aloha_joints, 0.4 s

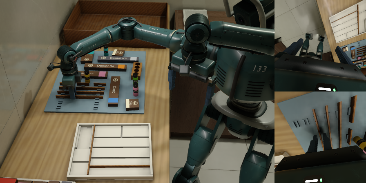R joints 78 87 -83 73 -89 86 41, 371 -627 31, 0 0 -100, -81 -58 0, 19. L joints 140 -1 -109 64 -38 98 -120, 414 -44 348, 0 0 -100, 0 -100 0, 110. Torso joints 373. Base. Camera 1110 297 956, -62 -48 -62, -61 80 0
[2.439, -0.017, -1.905, 1.117, -0.658, 1.704, -2.097, 1.00, 1.364, 1.519, -1.447, 1.283, -1.554, 1.493, 0.713, 0.17, 0.373, 0.000, 0.000, 0.000]

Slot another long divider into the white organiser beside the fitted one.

[2.439, -0.017, -1.905, 1.116, -0.658, 1.704, -2.097, 1.00, 1.360, 1.519, -1.448, 1.282, -1.553, 1.488, 0.713, 0.00, 0.373, 0.000, 0.000, 0.000]
